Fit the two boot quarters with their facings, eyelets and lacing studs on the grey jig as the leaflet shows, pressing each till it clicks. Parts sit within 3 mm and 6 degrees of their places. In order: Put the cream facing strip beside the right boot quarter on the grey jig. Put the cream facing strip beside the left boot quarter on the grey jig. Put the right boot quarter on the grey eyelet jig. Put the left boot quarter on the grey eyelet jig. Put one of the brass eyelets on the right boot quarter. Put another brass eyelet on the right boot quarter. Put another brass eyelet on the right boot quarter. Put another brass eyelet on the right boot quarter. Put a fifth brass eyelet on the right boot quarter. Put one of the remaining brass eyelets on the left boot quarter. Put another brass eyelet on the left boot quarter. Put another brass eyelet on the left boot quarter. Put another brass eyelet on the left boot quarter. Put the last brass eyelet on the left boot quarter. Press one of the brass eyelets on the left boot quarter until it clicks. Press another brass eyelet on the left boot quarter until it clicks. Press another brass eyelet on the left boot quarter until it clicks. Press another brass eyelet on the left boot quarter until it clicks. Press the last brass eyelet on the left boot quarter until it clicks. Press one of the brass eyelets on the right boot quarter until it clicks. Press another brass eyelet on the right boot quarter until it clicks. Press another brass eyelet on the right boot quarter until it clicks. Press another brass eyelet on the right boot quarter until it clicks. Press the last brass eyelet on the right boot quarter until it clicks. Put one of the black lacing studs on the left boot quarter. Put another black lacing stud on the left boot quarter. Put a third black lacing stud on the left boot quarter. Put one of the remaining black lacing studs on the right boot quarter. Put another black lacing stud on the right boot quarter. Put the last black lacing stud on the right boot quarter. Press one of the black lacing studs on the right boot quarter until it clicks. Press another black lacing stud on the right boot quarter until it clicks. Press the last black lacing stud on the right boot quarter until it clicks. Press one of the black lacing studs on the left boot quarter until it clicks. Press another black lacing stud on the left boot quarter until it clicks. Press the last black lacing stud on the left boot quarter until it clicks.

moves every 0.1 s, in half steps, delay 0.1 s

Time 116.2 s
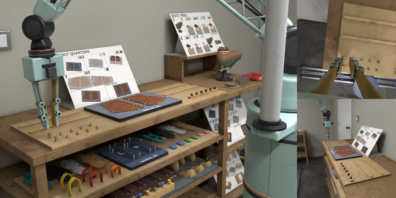C515 R404601552502600501573498569025e483429538

R497532501
R501518503
R502508501
hold
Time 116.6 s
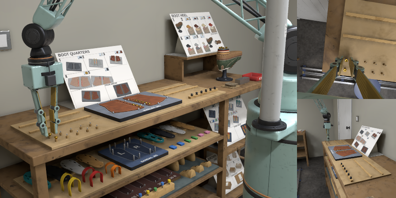C515 R403607552501600500573499569025e479433538

R500500500
hold
R500500500500500500482
hold
hold
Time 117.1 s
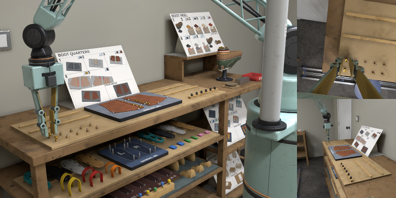C515 R403607552500600500573500569018e479433538

hold
hold
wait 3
R500482500
R503464503
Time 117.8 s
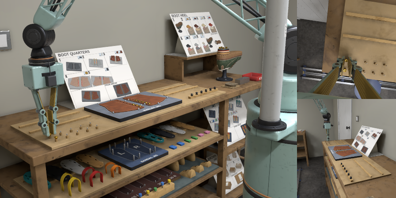C515 R403607552500600500573500569012e480433538

R515452520
R530454541
R547462562498500499500
R557470575
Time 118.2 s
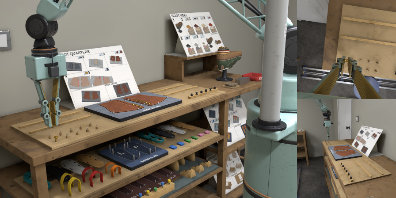C515 R406598556500600500573500569012e485427540

R561480579
R561484581
R562490582
R562492582
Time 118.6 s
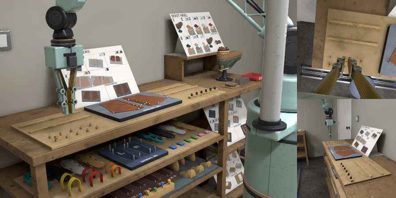C515 R419593573498600499573502569012e495420550

R562494582
R562496582
R562496582
R562496582
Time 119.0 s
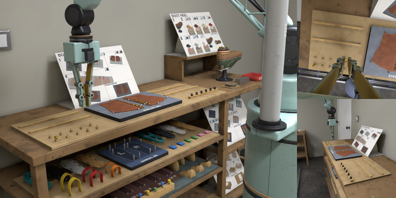C515 R433591591499600499573502569012e503416561

R562500582
R562502582
R562504582
R563506580
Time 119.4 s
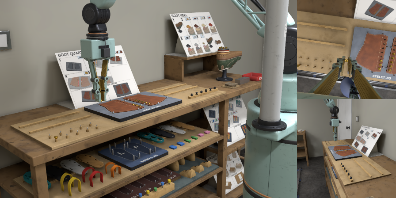C515 R446591609499600499573502569012e511414572

R561508579
R561508581
R562512582
R561516579
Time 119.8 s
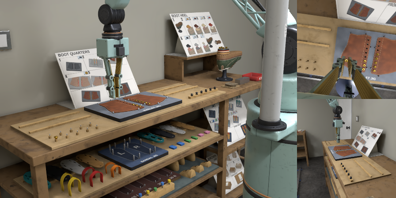C515 R460592627499600499573502569012e518415583

R554522572
R544526559
R528534536
R514538517
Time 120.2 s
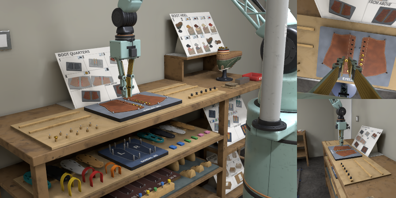C515 R472597643499600498573502569012e523418595

R502530505
R500518500
hold
hold
